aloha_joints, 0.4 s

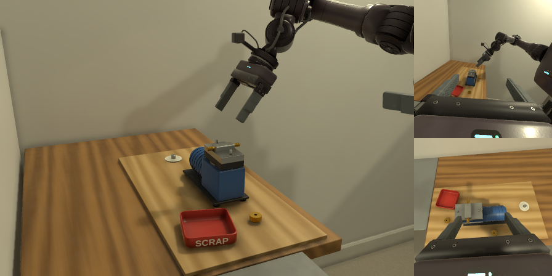R joints 126 70 -119 123 -66 -16 -40, 527 -292 200, 58 -3 -81, -3 -100 1, 98. L joints 57 61 -37 89 -65 59 -130, 511 172 335, -3 -99 -10, -100 2 7, 110. Torso joints 730. Base. Camera 963 470 434, -42 -85 -33, -90 44 1
[0.986, 1.057, -0.652, 1.562, -1.130, 1.021, -2.273, 1.00, 2.197, 1.223, -2.072, 2.139, -1.159, -0.280, -0.694, 0.89, 0.730, 0.000, 0.000, 0.000]

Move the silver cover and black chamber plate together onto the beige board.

[0.982, 1.059, -0.647, 1.567, -1.128, 1.020, -2.270, 1.00, 2.048, 1.116, -2.102, 2.153, -0.904, -0.592, -0.663, 1.00, 0.730, 0.000, 0.000, 0.000]
